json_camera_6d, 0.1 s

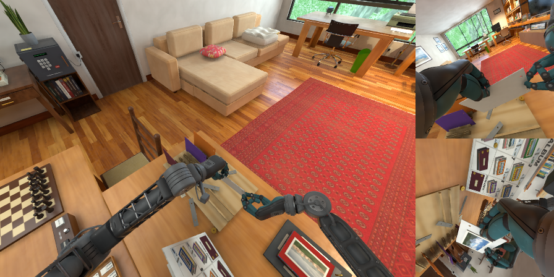R 149 225 605, -62 -32 71, -67 69 -27, 0, tips 15 40 124, 23 52 125, 6 52 124, -10 40 64. L 59 144 618, 33 52 79, -60 76 -25, 0, tips 15 -42 124, 25 -53 125, 7 -54 125, -10 -43 56. Base. Camera 817, 0 -66 -75
{"right": {"position": [0.149, 0.225, 0.605], "rotation": [0.408, 0.644, 0.647, -0.668, 0.694, -0.269], "gripper": 0.000, "thumb": [0.015, 0.040, 0.124], "index": [0.023, 0.052, 0.125], "middle": [0.006, 0.052, 0.124], "ring": [-0.010, 0.040, 0.064]}, "left": {"position": [0.059, 0.144, 0.618], "rotation": [0.727, 0.389, -0.566, -0.599, 0.761, -0.247], "gripper": 0.000, "thumb": [0.015, -0.042, 0.124], "index": [0.025, -0.053, 0.125], "middle": [0.007, -0.054, 0.125], "ring": [-0.010, -0.043, 0.056]}, "base": [0.000, 0.000, 0.000]}

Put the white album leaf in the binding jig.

{"right": {"position": [0.149, 0.225, 0.605], "rotation": [0.409, 0.643, 0.648, -0.668, 0.694, -0.268], "gripper": 0.000, "thumb": [0.017, 0.055, 0.118], "index": [0.022, 0.043, 0.122], "middle": [0.005, 0.046, 0.122], "ring": [-0.010, 0.040, 0.061]}, "left": {"position": [0.058, 0.143, 0.618], "rotation": [0.727, 0.389, -0.566, -0.600, 0.761, -0.247], "gripper": 0.000, "thumb": [0.015, -0.041, 0.124], "index": [0.025, -0.054, 0.125], "middle": [0.007, -0.055, 0.125], "ring": [-0.010, -0.043, 0.056]}, "base": [0.000, 0.000, 0.000]}
